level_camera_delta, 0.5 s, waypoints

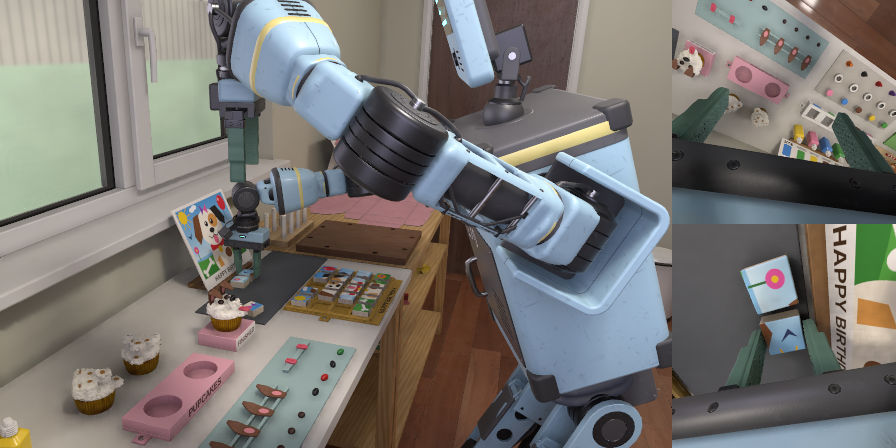R -223 585 1427, 0 100 1, -96 0 28, 40. L -127 168 816, 0 100 0, -1 0 -100, 110. Base. Camera 605, 1 30 95, 100 -2 0

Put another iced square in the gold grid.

R500494500500500500495 L500500500
